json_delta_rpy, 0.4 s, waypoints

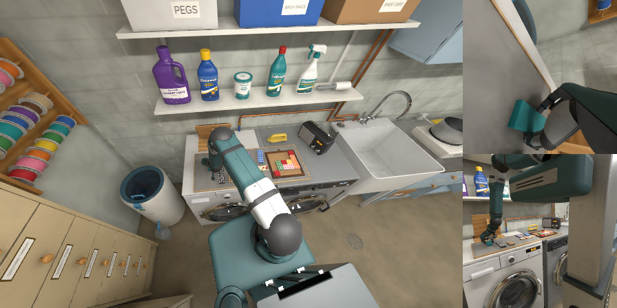R 658 118 26, 42 -36 -83, 66 75 1, 26, tips 15 17 125, 16 74 125, 7 44 67. Base. Camera 11 152 958, 58 -17 -79, -28 -96 0

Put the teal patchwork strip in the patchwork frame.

{"arm": {"position": {"x": 1.5, "y": -0.2, "z": -0.2}, "rotation": {"roll": 8.3, "pitch": 9.7, "yaw": -10.9}, "grip": 0.12, "thumb": {"thumb_x": 0.9, "thumb_y": 4.7, "thumb_z": -0.9}, "index": {"index_x": 0.5, "index_y": -5.2, "index_z": -0.6}, "middle": {"middle_x": 0.0, "middle_y": 0.0, "middle_z": 0.4}}}
